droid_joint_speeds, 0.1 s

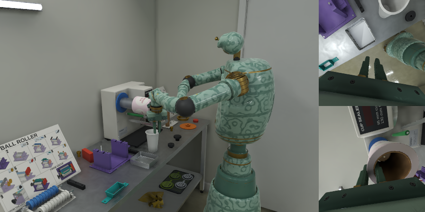R joints 82 -7 -106 83 46 -138 69, 564 44 1106, 96 -27 1, 1 0 -100, 18. L joints 77 46 -80 101 111 -108 30, 472 232 975, 0 0 -100, -85 -52 0, 16. Torso joints 385. Base. Camera 120 1532 1520, 24 -93 -28, -97 -25 -1

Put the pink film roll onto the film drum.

[0.08, -0.01, -0.06, -0.10, -0.03, 0.19, -0.06, 1.00, 0.00, 0.00, 0.00, -0.01, 0.00, 0.00, 0.00, 0.86, 0.000, 0.000, 0.000, 0.00]
